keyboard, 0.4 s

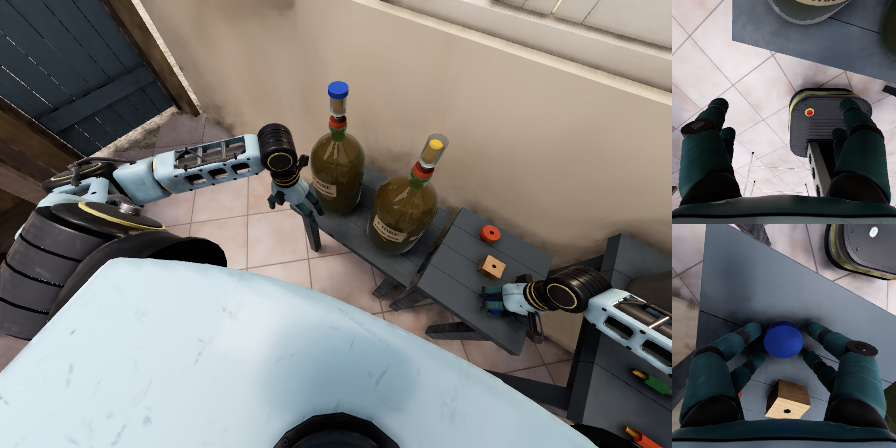R 429 633 76, 0 100 0, -98 0 22, 46, tips 19 -31 131, 19 31 131, -19 31 131, -19 -31 131. L -111 533 315, 0 100 0, 91 0 -42, 112, tips 19 66 131, 19 -66 131, -19 -66 131, -19 66 131. Base. Camera 653, 0 89 45, 100 0 0

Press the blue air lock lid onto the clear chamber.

R> x9 thumb 0 5 0 index 0 -5 0 middle 0 -5 0 ring 0 5 0
